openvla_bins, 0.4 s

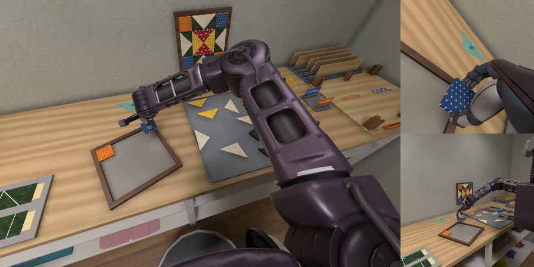R -201 -34 607, 1 62 78, -50 -68 54, 51, tips 13 7 105, 20 70 105, 6 70 106, -8 34 52, -18 34 47. Base. Head -17 52. Camera 518, 0 -62 -78

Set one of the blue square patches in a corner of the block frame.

115 137 136 127 119 118 114 129 129 128 128 128 128 128 128 128 128 128 128 128 128 127 128 128 128 128 128
